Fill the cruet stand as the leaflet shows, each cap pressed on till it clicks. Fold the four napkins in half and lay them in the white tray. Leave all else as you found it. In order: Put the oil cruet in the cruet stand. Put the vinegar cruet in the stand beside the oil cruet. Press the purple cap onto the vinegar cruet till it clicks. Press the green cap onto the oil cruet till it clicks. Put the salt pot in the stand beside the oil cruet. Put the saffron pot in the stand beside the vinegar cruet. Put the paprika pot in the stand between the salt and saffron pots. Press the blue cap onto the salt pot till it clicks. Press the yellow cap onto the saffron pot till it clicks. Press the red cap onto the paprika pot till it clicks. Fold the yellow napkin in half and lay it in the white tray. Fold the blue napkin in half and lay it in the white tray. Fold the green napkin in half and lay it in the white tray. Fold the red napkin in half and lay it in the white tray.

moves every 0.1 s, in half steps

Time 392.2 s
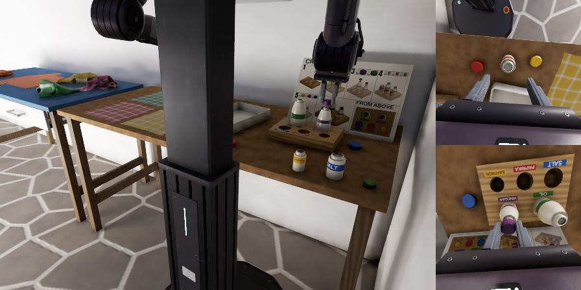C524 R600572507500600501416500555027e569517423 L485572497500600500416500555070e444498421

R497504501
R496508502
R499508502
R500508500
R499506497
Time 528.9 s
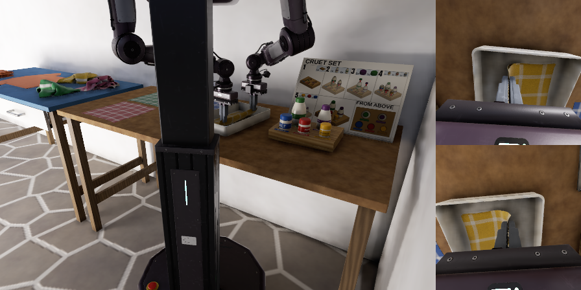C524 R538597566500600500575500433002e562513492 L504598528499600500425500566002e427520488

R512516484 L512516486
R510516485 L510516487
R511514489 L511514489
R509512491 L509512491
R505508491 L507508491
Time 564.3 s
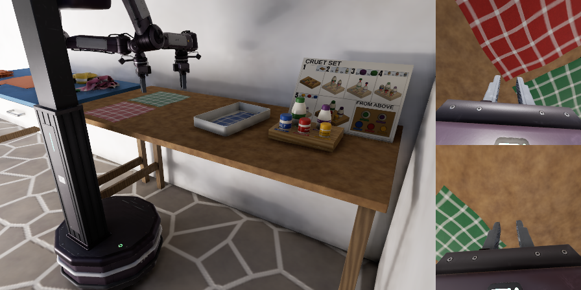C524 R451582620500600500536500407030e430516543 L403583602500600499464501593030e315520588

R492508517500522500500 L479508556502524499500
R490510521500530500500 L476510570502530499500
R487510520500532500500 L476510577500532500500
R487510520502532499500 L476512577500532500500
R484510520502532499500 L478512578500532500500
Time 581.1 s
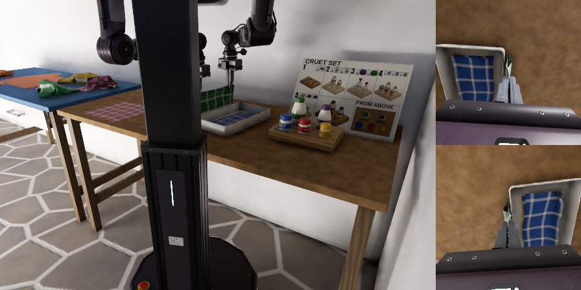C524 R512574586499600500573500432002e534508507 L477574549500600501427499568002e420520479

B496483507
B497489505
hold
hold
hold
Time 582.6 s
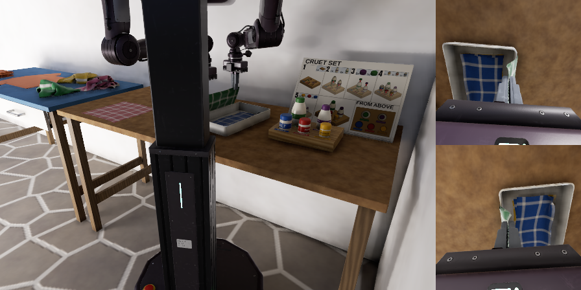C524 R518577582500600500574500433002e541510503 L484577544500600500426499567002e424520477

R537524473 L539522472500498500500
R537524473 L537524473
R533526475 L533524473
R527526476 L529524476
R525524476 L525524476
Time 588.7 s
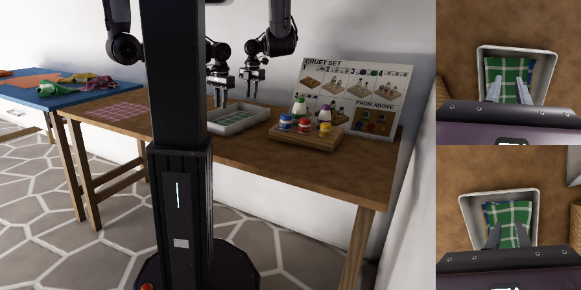C524 R534582568499600500575500433026e547515490 L500582530500600500426500567026e423520482

B501524491
B501530489
B502535488
B502540486
B503545484
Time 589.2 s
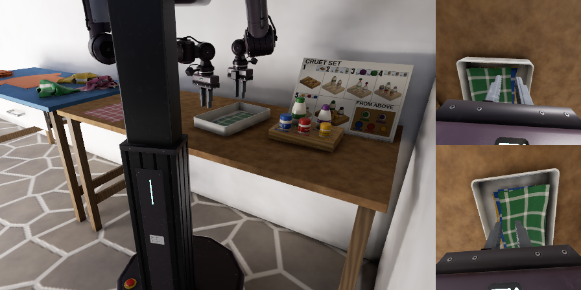C524 R520582569499600500571500430026e531515491 L484582533500600500429500570026e407520488

B503549482
B503553481
B503557480
B504560479
B504563478
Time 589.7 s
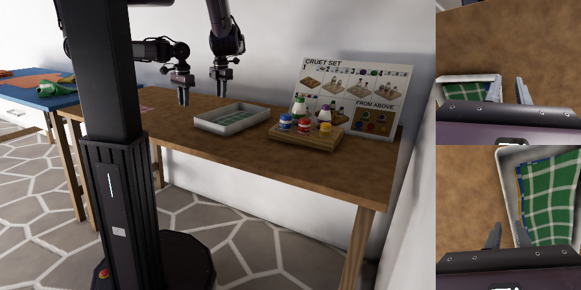C524 R498582573500600500566500425026e504515493 L459582539500600500435500576026e380520500

B504565477
B504567476
B504567476
B504568476
B504568476
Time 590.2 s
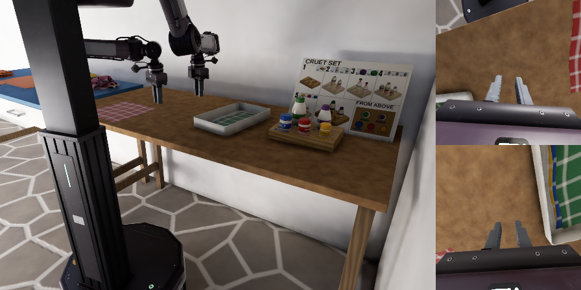C524 R472582579500600500558500419026e471515499 L430582549500600500442500582026e348520518

B504567476
B504565477
B504563478
B504562478
B504559479
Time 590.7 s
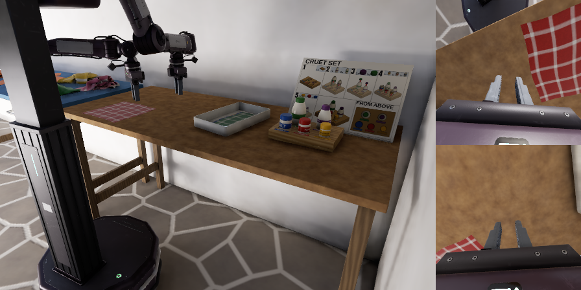C524 R448582587500600500551500414026e439515508 L403582561500600500450500586026e319520537

B503555481
B503551482
B503547483
B502543485
B502538487
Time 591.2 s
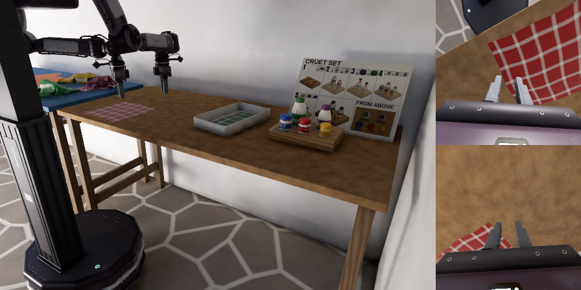C524 R430582595500600500545500411026e416515517 L384582572500600500455500589026e297520554

B502533488
B501527490
B501521493
B501515495
B500509497
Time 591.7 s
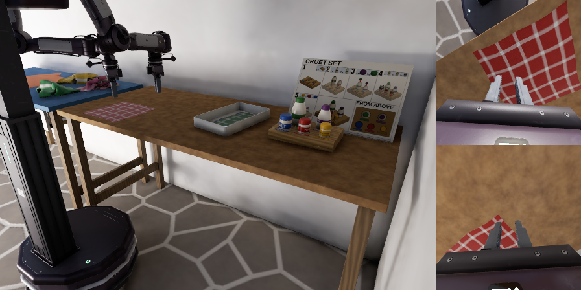C524 R422582599500600500543500410026e404515522 L375582577500600500458500591026e287520563

hold
hold
hold
hold
hold
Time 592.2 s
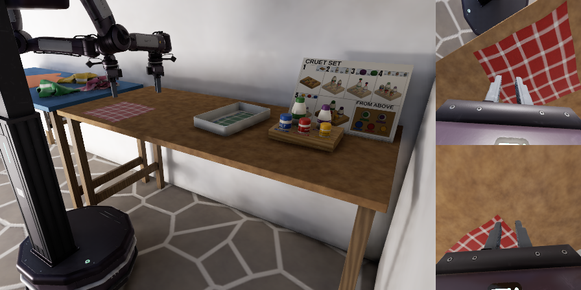C524 R422582598499600500542500409026e403515522 L376582577500600500458500591026e286520564

hold
R492500495500508500520 L488502507500508500520
R488504488500516500500 L479504515500516500500
R482508483500524500500 L467508523500524500500
R476508480501530497500 L460510530500530500500
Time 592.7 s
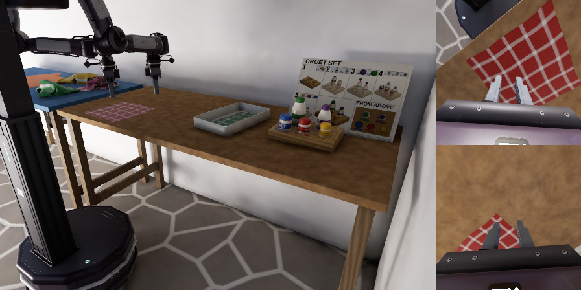C524 R420584596499600500529500404039e401516519 L370584581500600500472500596027e283520563

R472510477501532497500 L458512535500532500500
R471510476500534500500 L461512536500532500500
R469512477500534500500 L463512535500532500500
R469512477500532500500 L465512535500532500500
R468512475500532500500 L467512534500534500500
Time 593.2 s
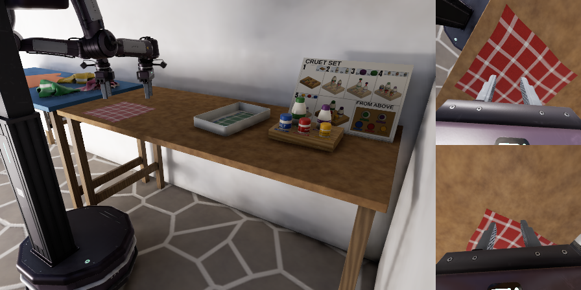C524 R411587590500600500497500400046e395519510 L360587591500600500503500600046e278520563

R464512475500532500500 L469512533500534500500
R462512476500534500500 L470512535502532499500
R460512477500534500500 L472512534502532499500
R459512479500532500500 L476512534500532500500
R457510480500532500500 L476512534500532500500
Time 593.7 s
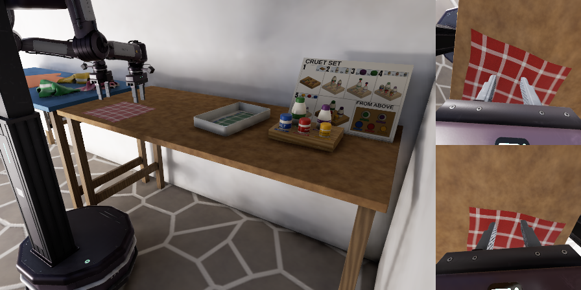C524 R401591584500600500465500406046e391520501 L353591601500600500535500594046e275519566

R456512478500534500500 L478512533500532500500
R456512478500532500500 L481510530500532500500
R463508483502526499500 L487508525500526500500
R474506488502518499500 L489506516500518500500
R486504492500508500500 L494502509500510500500
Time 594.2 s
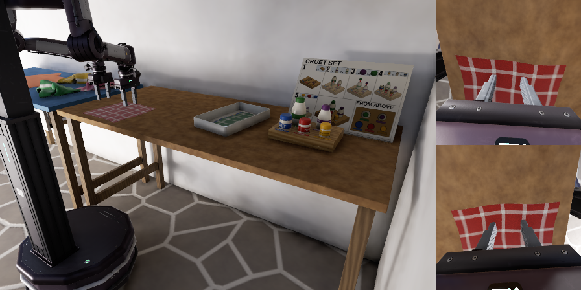C524 R391593579501600500444500417046e390519494 L349594608500600500556500583046e275519571

hold
hold
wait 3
L501498497
R502500499 L502500496
hold
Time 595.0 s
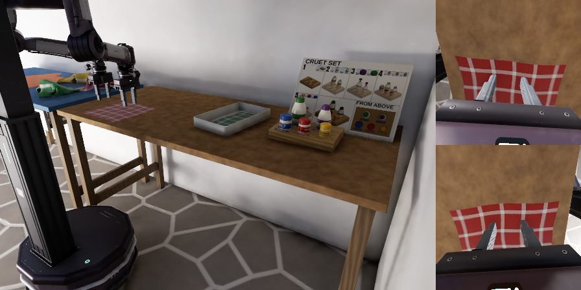C524 R391594579500600500444500417046e390519494 L349594608500600499557500582046e275519572

hold
R499498498 L499498498
hold
R499504498 L501504497
R502514499 L503514501
R507528503500502500500 L507526503
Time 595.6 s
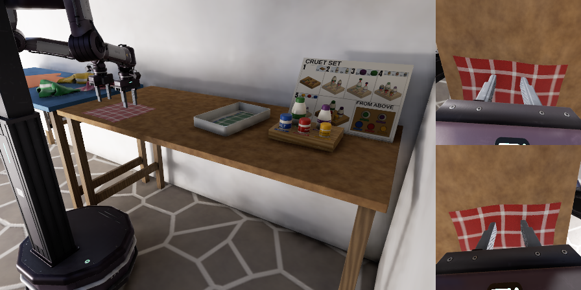C524 R392596580500600500444500417046e391519494 L350596608500600500557500582046e275519573

R509540504 L510538505
R509538504 L508540505
R504526500 L502528503502500499500
R502516499 L500516500
R498514497 L499512498
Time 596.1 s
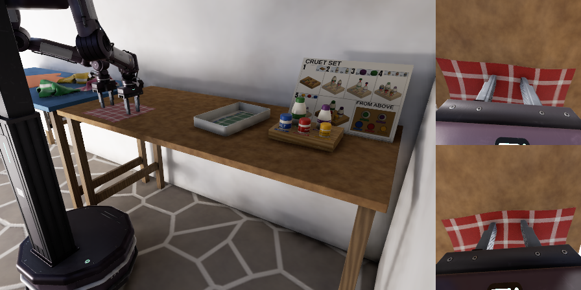C524 R393604580500600500443500418046e395519497 L351604609500600500557500582046e276518579

R499510498 L499510498
R500508500 L499508498
R500506500 L499504498
hold
hold
R499500498501500502497 L500502500500500500497
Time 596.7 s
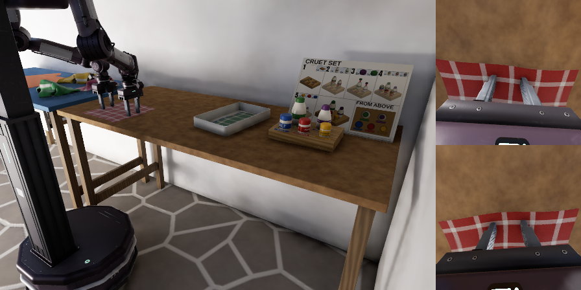C524 R393606580500600500443500418046e395519498 L351606609500600500557500582046e276518580

R499500498501500502508
hold
L499502498500500500497
R499500498500500500497
L499502498500500500497
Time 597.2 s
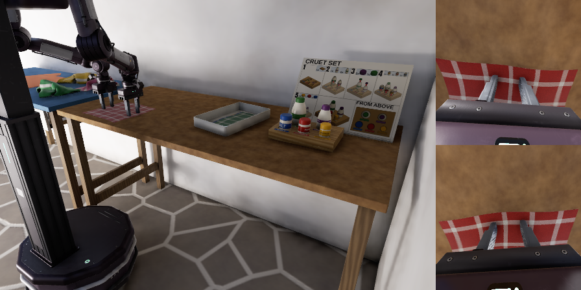C524 R393606580500600500443500418044e395519498 L351606609500600500557500583040e277518580

hold
R499500498500500500508 L498502497500500500497
R499500498500500500508
R499500498500500500497 L499502498500500500497
hold
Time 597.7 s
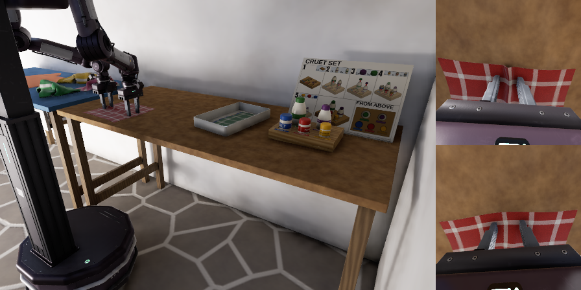C524 R393606580500600500443500418042e395519498 L351606610500600500556500583032e277518580

L498502497500500500497
R500500500
R500500500500500500497 L499502498500500500497
hold
R499500498500500500497 L499502498500500500497
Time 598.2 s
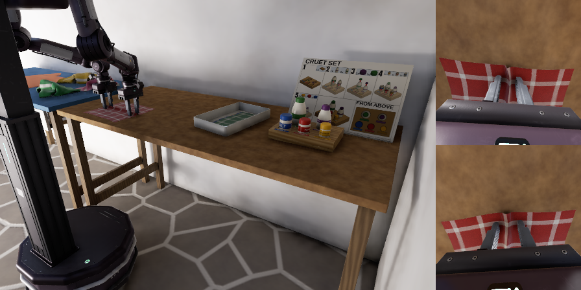C524 R393606580500600500443500418035e395519498 L351606610500600500556500583027e277518580

hold
R499500498500500500497 L498502497500502500497
hold
R499500498500500500497 L498502497500500500497
hold
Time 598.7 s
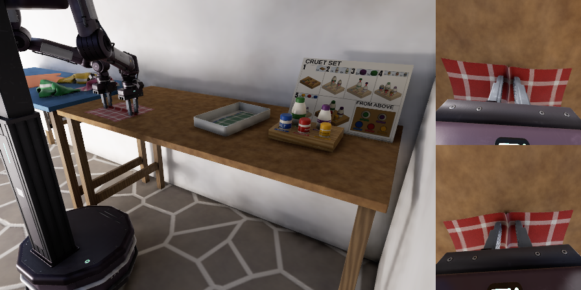C524 R393606580500600500443500418026e395519498 L351606609500600500557500582019e277518580

R499500498500500500497 L499502498500500500497
hold
R500500500500500500497 L498502497500500500497
hold
R499500498500500500497 L497502499500500500497
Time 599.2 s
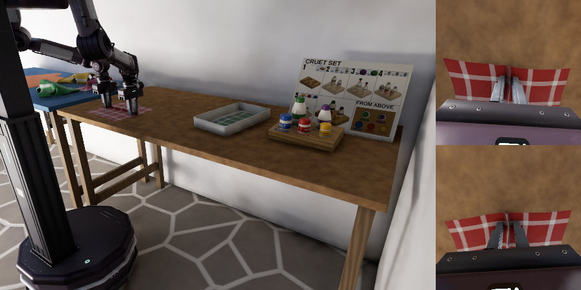C524 R393606580500600500443500418020e395519498 L351606609500600500557500582013e277518580

hold
R499500498502500499497 L499502498500500500497
hold
R499500498500500500497 L498502497500500500497
hold
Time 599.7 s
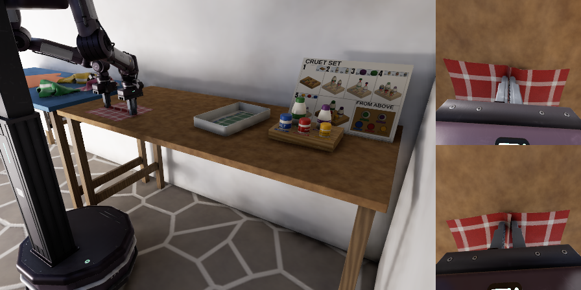C524 R393606580500600500443500418012e395519498 L351606610500600500557500582002e277518580

R500500500500500500497
hold
R499500498500500500497
hold
hold
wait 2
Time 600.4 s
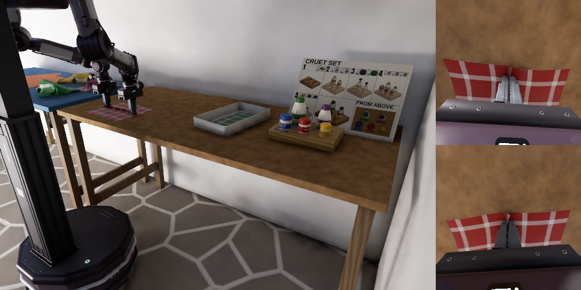C524 R393606580500600500443500418002e395519498 L351606610500600500557500582002e277518580

R499494498500500500497 L498494497500500500497
R499486498 L498486497
R499472498 L499472498
R499460498500500500504 L499460498500500500504
R499450498 L499450498
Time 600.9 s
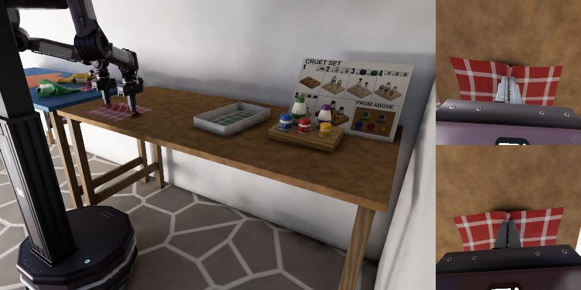C524 R393600580500600500443500418002e393519496 L351600609500600500557500582002e276518577

R501442497 L499442498
R501440497 L499440498
R499440498 L501440497
R499440498 L499438498
R499442498 L499442498
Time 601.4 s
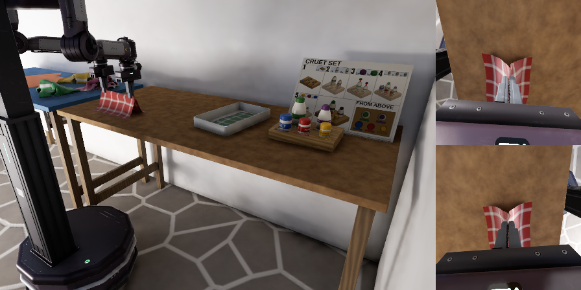C524 R393584580500600500443500418002e383519494 L351583609500600500557500582002e282520564

R499452498 L499454498
R499466498 L497466499
R500482500 L497482499
hold
hold
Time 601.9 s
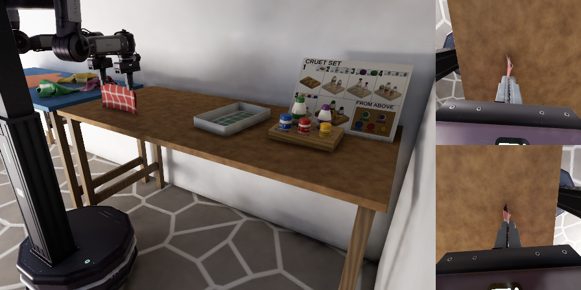C524 R393576580500600500443500418002e376519496 L351576609500600500557500582002e288520557

hold
hold
hold
hold
R505498509500494500500 L501498497500494500500
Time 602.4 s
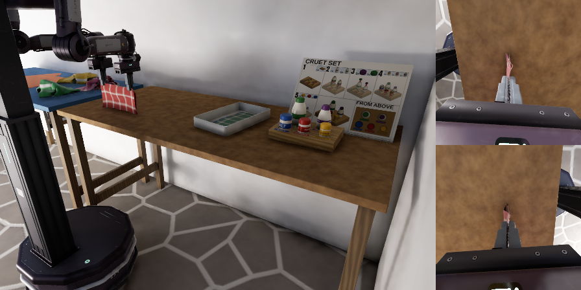C524 R393576580500600500443500418002e377519496 L351576609500600500557500582002e288520557

R513498518500484500500 L500498496500484500500
R519498531500476500500 L501498494500476500500
R524498539500470500500 L500498493500470500500
R527496544502468499500 L502496492500468500500
R524496546502468499500 L503498489502468499500
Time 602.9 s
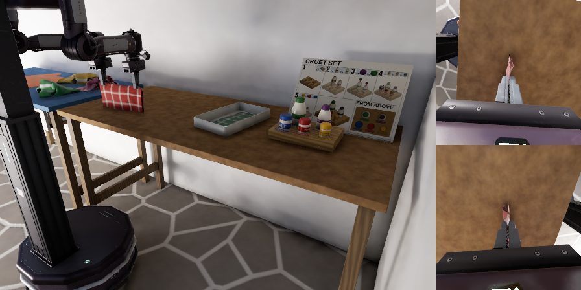C524 R399576590500600500464500407002e379520507 L352575608500600500536500593002e287520556

R523496545500466500500 L504498488502468499500
R520496544500466500500 L507498489499466498500
R518496545502468499500 L510496489499466498500
R517496546502468499500 L512496488500468500500
R515496547500468500500 L513498487500468500500
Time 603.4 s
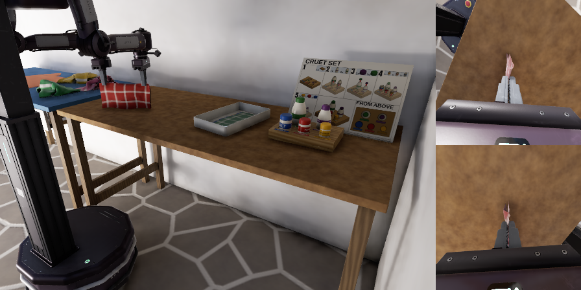C524 R405575603500600500495500400002e386518521 L354575605500600500505500600002e284520555

R514496545500468500500 L514498489500468500500
R511496545500466500500 L516498488500468500500
R509496546500466500500 L519498488500466500500
R507496545502468499500 L520498487500466500500
R506496543503470501500 L521496489500470500500
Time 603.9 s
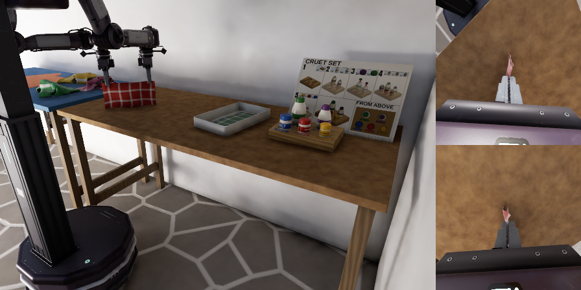C524 R408575616500600500527499404002e395513534 L359575602500600500473500596002e284520557

R505496535501474502500 L518496491500476500500
R502496522500482500500 L512498493502482499500
R499496510502490499500 L506498494502490499500
hold
hold
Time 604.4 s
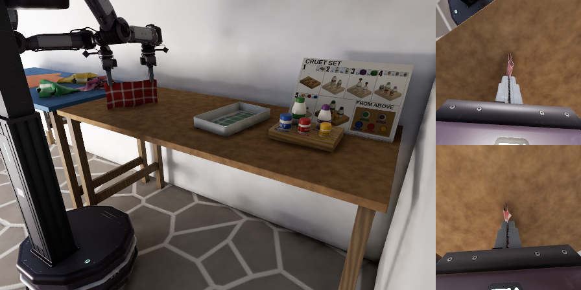C524 R409574622500600500541500409002e399509540 L363574601500600501459500591002e285520559

hold
hold
hold
B500497501
B500491503
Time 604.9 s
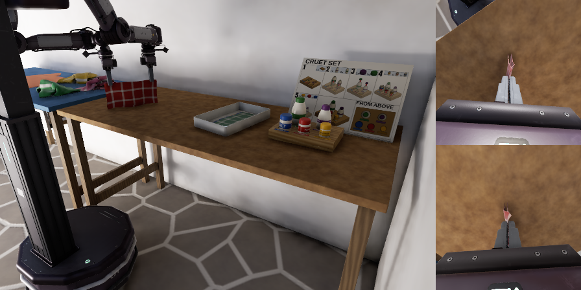C524 R409574622500600500541500409002e400509540 L363574601500600500459500591002e285520558

B499485505
B499480507
B499475509
B500470511
B500465513
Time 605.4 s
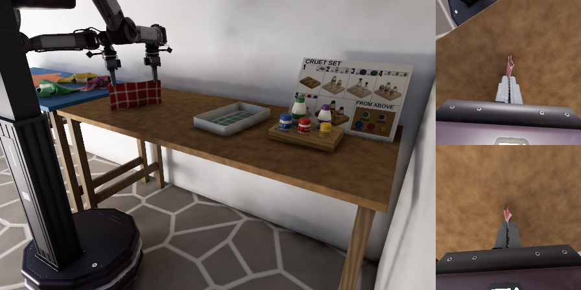C524 R416574618500600500544500410002e409509535 L370574595500600501456500590002e294520551

B499460515
B499456516
B499452518
B499448519
B499445520
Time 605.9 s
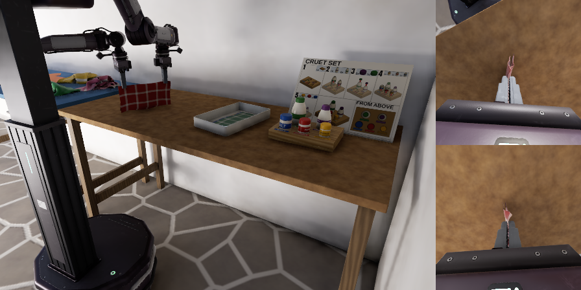C524 R431574610500600500550500413002e429509527 L387574585500600500451500587002e314520535

B499443521
B499440522
B499438523
B500436523
B500435524
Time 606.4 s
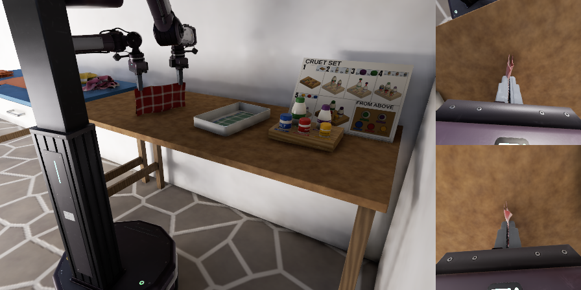C524 R452574602500600500557500418002e457509519 L410574572500600501443500582002e341520516

B499435524
B499435524
B499435524
B499435524
B499437523
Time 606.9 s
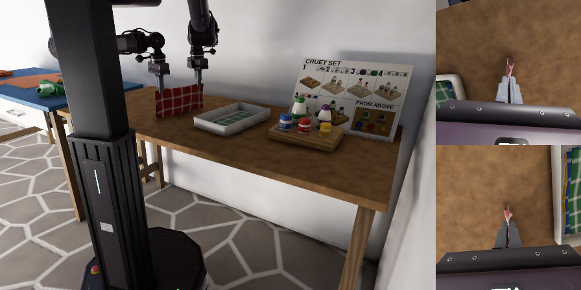C524 R475574594500600500564500424002e488509512 L436574561500600501436500577002e373520499

B499439522
B499442521
B499445520
B500447520
B500451518
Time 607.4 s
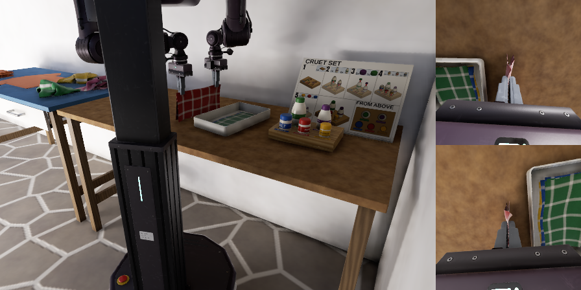C524 R496574590500600500570500429002e516509509 L460574554500600501430499571002e402520487

B499455517
B499459515
B499463513
B499468512
B499473510
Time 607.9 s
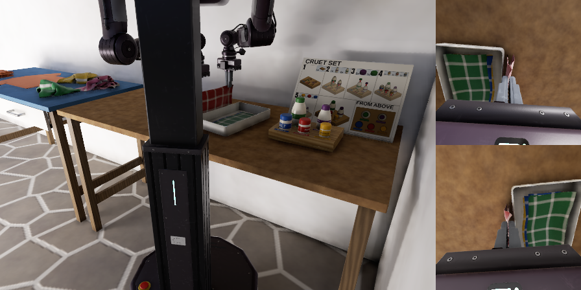C524 R511574588500600500574501433002e535509508 L477574549500600501426499567002e422520479

B499479508
B500484506
R496498499 B500489504
hold
hold
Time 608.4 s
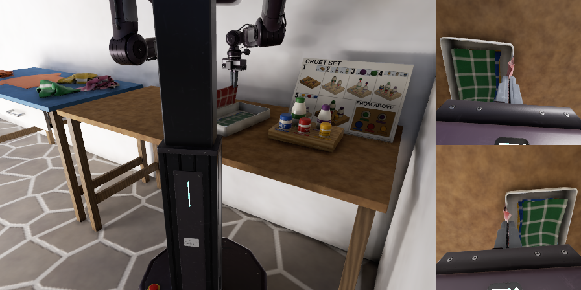C524 R516574587500600500576501435002e542509508 L483574548500600501424499565002e430520477

hold
hold
hold
hold
R509504491 L509504491
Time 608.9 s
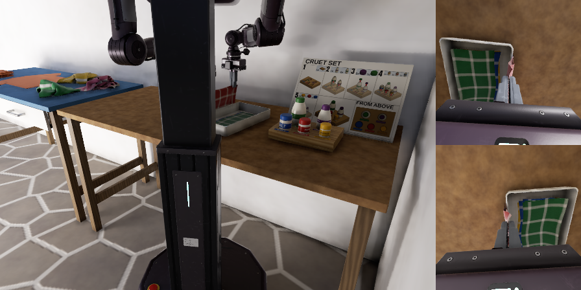C524 R515574587500600500576500435002e541509508 L482574548500600501424500565002e430520477

R516510482 L516510482
R523516473 L521518475
R529520469 L529522471
R532524466 L533524468
R533524468 L533524468
